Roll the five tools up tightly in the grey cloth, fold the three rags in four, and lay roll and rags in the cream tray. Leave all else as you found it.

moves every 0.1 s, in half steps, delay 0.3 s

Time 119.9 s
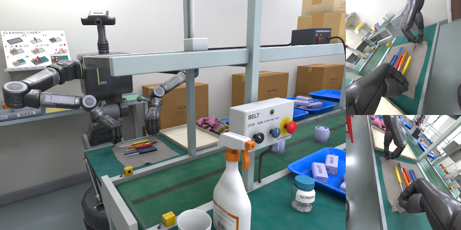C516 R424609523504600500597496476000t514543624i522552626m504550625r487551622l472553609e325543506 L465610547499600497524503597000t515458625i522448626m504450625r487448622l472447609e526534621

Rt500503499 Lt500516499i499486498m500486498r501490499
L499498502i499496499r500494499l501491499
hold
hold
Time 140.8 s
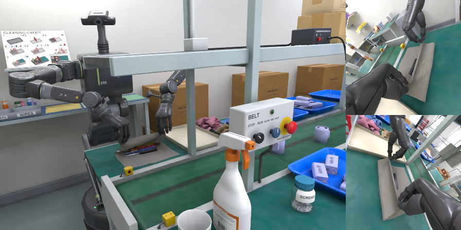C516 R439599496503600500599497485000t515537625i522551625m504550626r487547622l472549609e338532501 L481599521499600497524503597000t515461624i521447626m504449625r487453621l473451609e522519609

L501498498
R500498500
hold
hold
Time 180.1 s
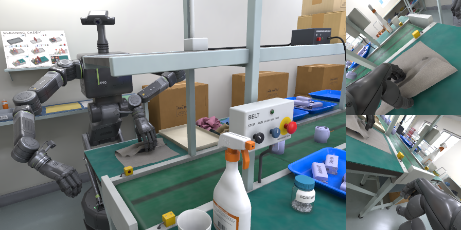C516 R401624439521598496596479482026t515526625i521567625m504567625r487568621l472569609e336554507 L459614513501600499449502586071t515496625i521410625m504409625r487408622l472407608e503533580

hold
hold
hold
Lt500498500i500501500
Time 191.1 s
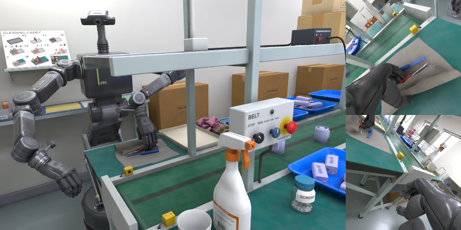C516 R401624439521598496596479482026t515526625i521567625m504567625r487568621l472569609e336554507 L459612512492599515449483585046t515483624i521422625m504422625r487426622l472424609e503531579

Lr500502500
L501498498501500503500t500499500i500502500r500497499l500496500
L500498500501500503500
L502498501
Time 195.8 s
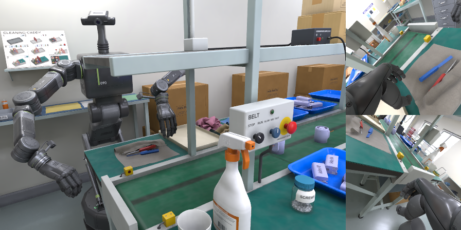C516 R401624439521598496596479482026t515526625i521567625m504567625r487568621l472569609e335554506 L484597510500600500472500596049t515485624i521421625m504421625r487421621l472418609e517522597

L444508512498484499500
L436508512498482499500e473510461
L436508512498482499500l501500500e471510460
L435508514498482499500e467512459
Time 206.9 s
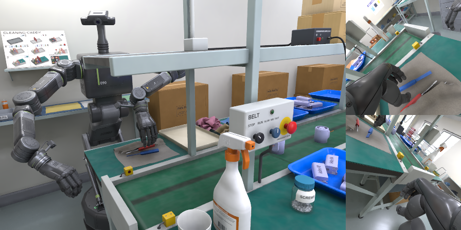C516 R401625439521598496596479482026t515526625i521567625m504567625r487568621l472569609e335554506 L463604500500600500462500593040t515480624i521425626m504424625r487428621l472426609e503529580

Lt500495499i500502499m500500499
Lt500499500i500501500m500502500
Lt500497500i500503500m500501500
Lt500497499i500503500m500501500
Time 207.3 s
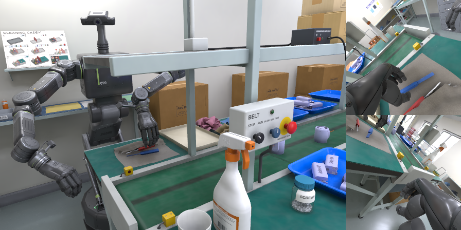C516 R401624439521598496596479482026t515526625i521567625m504567625r487568621l472569609e335554506 L464604500500600500463500593032t515477624i521430625m504428625r487430621l472428609e503529580

Lt500501500i500499500m500501500
L500500500
L501506498
L503512499500502500500
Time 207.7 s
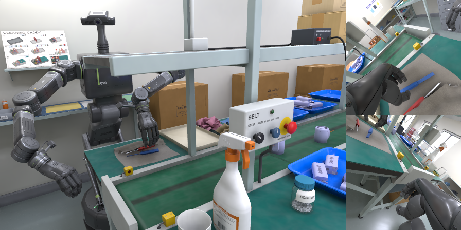C516 R401624439521598496596479482026t515526625i521567625m504567625r487568621l472569609e335554506 L464604500500600500462500593027t515473624i521433625m504430625r487430621l472428609e503529580

L504516497
L504520497500502500500
L504522497500502500500
L503522499
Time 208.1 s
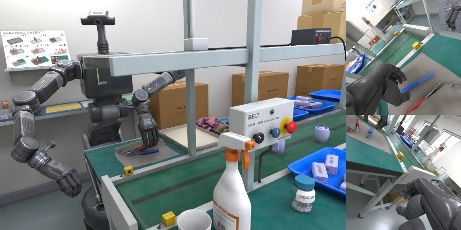C516 R401624439521598496596479482026t515526625i521567625m504567625r487568621l472569609e335554506 L464607499500600500463500593030t515476624i521431625m504431625r487430621l472428609e503531580

L501522503
L501518503
L501514503
L501508503
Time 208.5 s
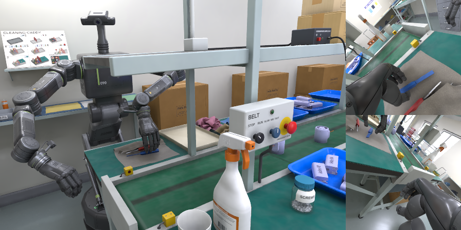C516 R401624439521598496596479482026t515526625i521567625m504567625r487568621l472569609e335554506 L464611498500600500464500593030t515476624i521431625m504431625r487430621l472428609e502534579

L501504503
hold
hold
hold
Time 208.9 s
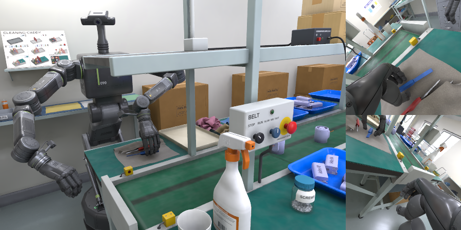C516 R401624439521598496596479482026t515526625i521567625m504567625r487568621l472569609e335554506 L464614498500600500464500593030t515476624i521431625m504431625r487430621l472428609e502535579

Lt500496500i500505500m500504500r500505500l500505500
hold
Lt500496500i500505500m500504500r500505500l500505500
Lt500496500i500505500m500504500r500505500l501505500
Li500505500m500504500r500505500l501505500
Lt500497500i500505500m500504500r500505500l500505500
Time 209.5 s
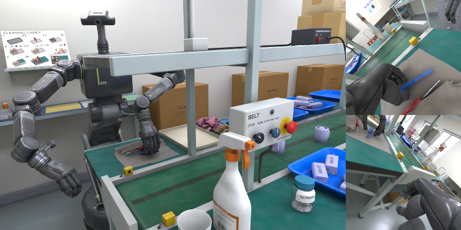C516 R401624439521598496596479482026t515526625i521567625m504567625r487568621l472569609e335554506 L464614498500600500464500593023t515473624i521435625m504434625r487434621l472432609e502536579

Lt500497500i500506500m500505500r500505500l500505500
Lt500501500i500504500m500505500r500505500l500505500
Li500500499m500505500r500505500l500505500
Lt500495499i499504499m500501500r500506500l500504500
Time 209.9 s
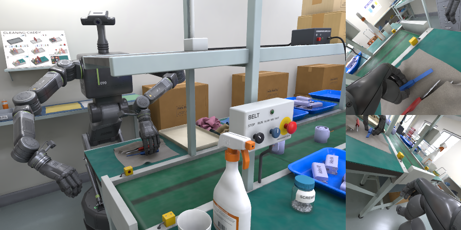C516 R401624439521598496596479482026t515526625i521567625m504567625r487568621l472569609e335554506 L464614498500600500464500593015t515470624i521439626m504439625r487440621l472438609e502535579

Lt500488497i499506498m500501499l500503500
Lt501483495i499509497m500502498r501502499
Lt501483495i500510497r501503499
hold
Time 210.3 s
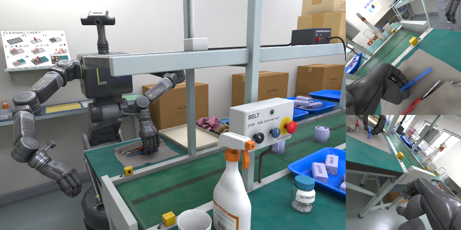C516 R401624439521598496596479482026t515526625i521567625m504567625r487568621l472569609e335554506 L464614498500600500464500593014t515471625i521441626m504442626r487445622l472444609e502535579

Lr500502499
L499498502r500503499
Ll500501500
hold
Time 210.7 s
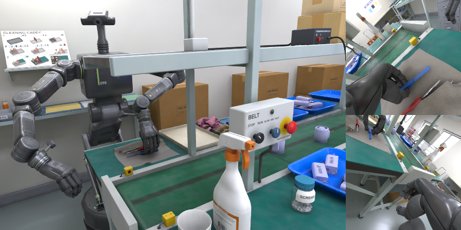C516 R401624439521598496596479482026t515526625i521567625m504567625r487568621l472569609e335554506 L464614498500600500464500593012t516469624i521442626m504443624r487445622l472445609e502535579

hold
L501492503
L501484503e499486497
L501474503
L500468504
L499466506
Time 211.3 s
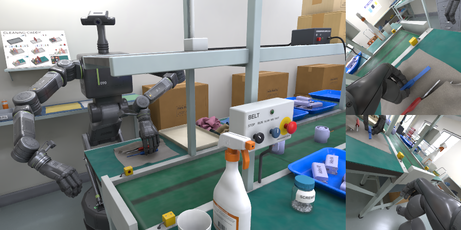C516 R401624439521598496596479482026t515526625i521567625m504567625r487568621l472569609e335554506 L464613498500600500464500593012t516469624i521442626m504443624r487446622l472446609e502534579

L498466508
L493474514504498502500
L490482524507494504500
L485490533509492505500
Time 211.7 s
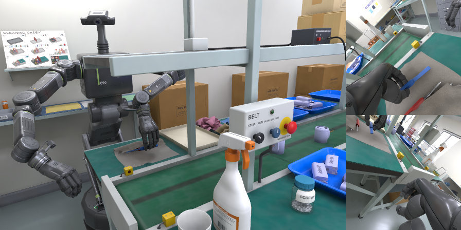C516 R401624439521598496596479482026t515526625i521567625m504567625r487568621l472569609e336554507 L464607499500600500464500593012t516469624i521442626m504443624r487446622l472446609e503531580

L484494539512492504500e502490501
L484496541512492504500e500490500
L484496541511492505500e500492500
L485496533509492505500
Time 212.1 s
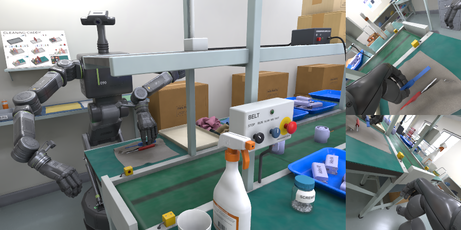C516 R401624439521598496596479482026t515526625i521567625m504567625r487568621l472569609e336554507 L461605505497600506460494591012t516469624i521442626m504443624r487446622l472446609e504529580

L490496524507494504500
L495498515
hold
hold
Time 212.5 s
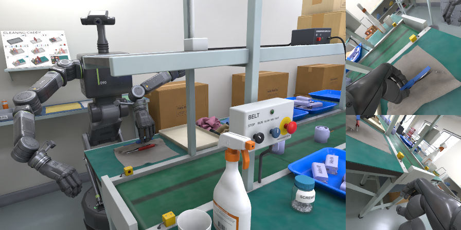C516 R401624439521598496596479482026t515526625i521567625m504567625r487568621l472569609e336554507 L458604511494599512455487589012t516469624i521442626m504443624r487446622l472446609e504528581

hold
L502500501
L502502501
L502506501
L499508502
L500510500
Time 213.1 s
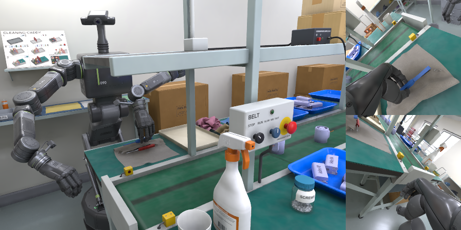C516 R401624439521598496596479482026t515526625i521567625m504567625r487568621l472569609e336554507 L458605512494599512455486588012t516469624i521442626m504443624r487446622l472446609e504528581

L502510501
L502510501
L501510503
L501508503
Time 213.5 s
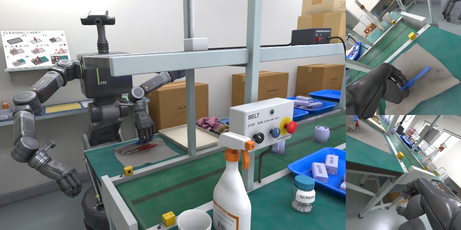C516 R401624439521598496596479482026t515526625i521567625m504567625r487568621l472569609e336554507 L458607511494599512455486588012t516469624i521442626m504443624r487446622l472446609e504529581

L502504501
hold
hold
hold
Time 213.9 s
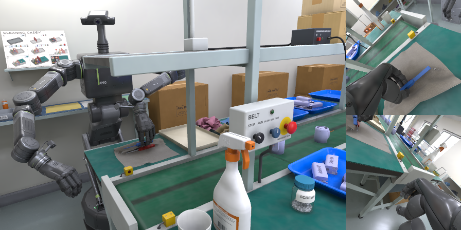C516 R401624439521598496596479482026t515526625i521567625m504567625r487568621l472569609e336554507 L458609511494599512455486588012t516469624i521442626m504443624r487446622l472446609e504531581

Lt500492498i499505498r500502499
Lt500499500i500501500m500501500r500501500
Lt500501500i500499500m500499500r500499500l500499500
Lt500501500i500498500m500498500r500498500l500498500
Lt500502500i500498500m500497500r500497500l500497500
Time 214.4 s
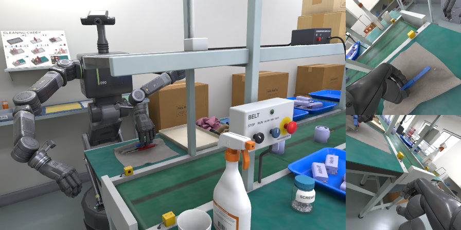C516 R401624439521598496596479482026t515526625i521567625m504567625r487568621l472569609e336554507 L458609511494599512455486588013t516470625i521441626m504443624r487446622l472446609e504531581

Lt500502500i500497500m500496500r500497500l500496500
Li500496500m500496500r500496500l500495500
Lt499499499i500496499r500492500l501493500
Lt499498500m500498501l500492500
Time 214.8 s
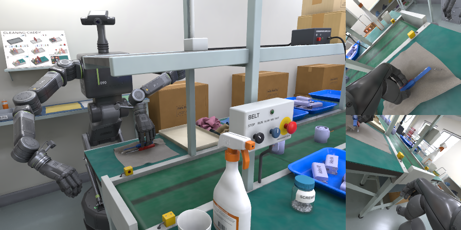C516 R401624439521598496596479482026t515526625i521567625m504567625r487568621l472569609e336554507 L458609511494599512455486588018t516472625i521439626m504440625r487443622l472443609e504531581

Li500499500
Lr501499499l500496500
hold
hold
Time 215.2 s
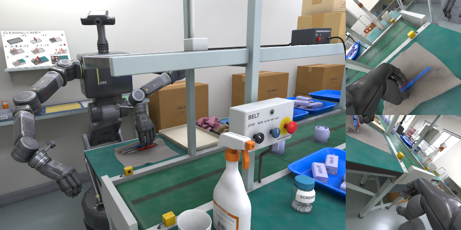C516 R401624439521598496596479482026t515526625i521567625m504567625r487568621l472569609e336554507 L458609511494599512455486588021t515471624i521435625m504436625r487435622l472435609e504531581

hold
L501494503
L501490503
L499484502
L499480502
L501478503
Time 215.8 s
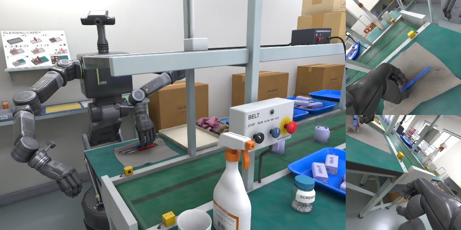C516 R401624439521598496596479482026t515526625i521567625m504567625r487568621l472569609e336554507 L458608511494599512455486588020t515471625i521435626m504436625r488436621l473433609e504530581

L501478503
L500478504
L501478503
L501482503
